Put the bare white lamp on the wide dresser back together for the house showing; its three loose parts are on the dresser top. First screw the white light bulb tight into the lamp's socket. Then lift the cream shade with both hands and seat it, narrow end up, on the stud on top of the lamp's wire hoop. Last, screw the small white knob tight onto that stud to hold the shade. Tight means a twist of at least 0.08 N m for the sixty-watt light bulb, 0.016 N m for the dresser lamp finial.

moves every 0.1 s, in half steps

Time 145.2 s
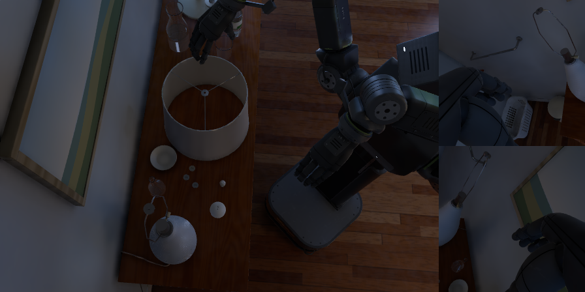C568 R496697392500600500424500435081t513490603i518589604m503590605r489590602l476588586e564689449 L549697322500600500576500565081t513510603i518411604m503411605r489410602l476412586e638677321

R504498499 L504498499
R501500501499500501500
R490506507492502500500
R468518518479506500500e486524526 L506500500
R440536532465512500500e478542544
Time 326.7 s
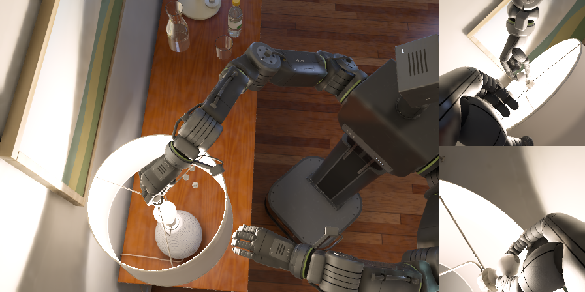C568 R463715306476595480428469438008t512526604i514555606m505538558r492535552l482534547e523712390 L514710283452586518579551465033t513483604i517438605m503438605r489436603l477435592e615724269

Rt502497500i498503500
Rt501495500i499505500
Rt498496500i502504500
Rt492499500i507501500
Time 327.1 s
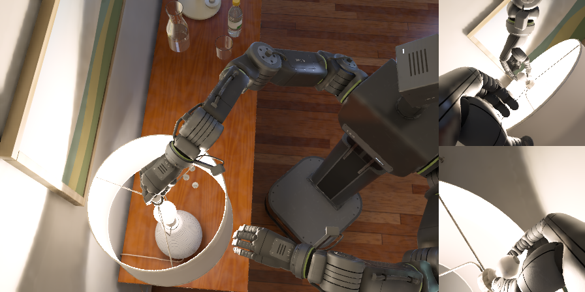C568 R463715306476595480428469438015t513521604i513560606m505538558r492535552l482534547e523712390 L514710283452586517579551465033t513483604i517438605m503438605r489436603l477435592e616724269

Rt487503500i513497500
Rt486507500i513493500
Rt491508499i508492499
Rt499509499i501492499
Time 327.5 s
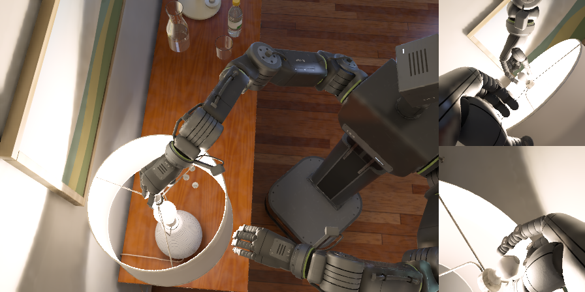C568 R463715306476595480428469438008t498526604i527554606m505538558r492535552l482534547e523712390 L514710283452586518579551465033t513483604i517438605m503438605r489436603l477435592e615724269

Rt506510499i496491498
Rt508509499i494491498
Rt508504500i496494499
Ri496495499
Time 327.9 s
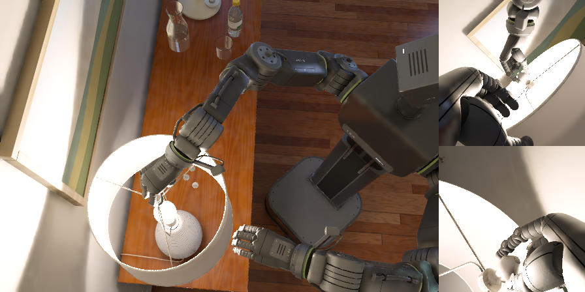C568 R463715306476595480428469438000t501531604i525550605m505538558r492535552l482534547e523712390 L514710283452586518579551465033t513483604i517438605m503438605r489436603l477435592e615724269

Rt508503500i495495498
Rt509504498i494495497
Rt510504498i494495497
Rt510505498i494494497
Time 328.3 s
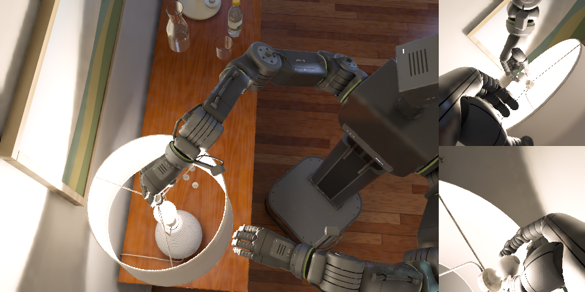C568 R463715306476595480428469438005t504528604i520554606m505538558r492535552l482534547e523712390 L514710283452586518579551465033t513483604i517438605m503438605r489436603l477435592e615724269

Rt510506498i494493498
Rt509507498i495492498
hold
Rt502498500i498502500
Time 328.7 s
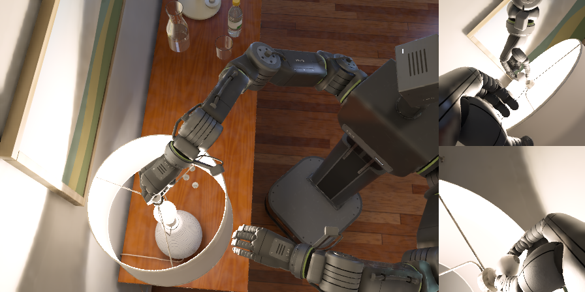C568 R463715306476595480428469438008t513526604i513555606m505538558r492535552l482534547e523712390 L514710283452586518579551465033t513483604i517438605m503438605r489436603l477435592e615724269

Rt501495500i499505500
Rt499495500i500505500
Rt495497500i505503500
R504500502t489501500i511499500
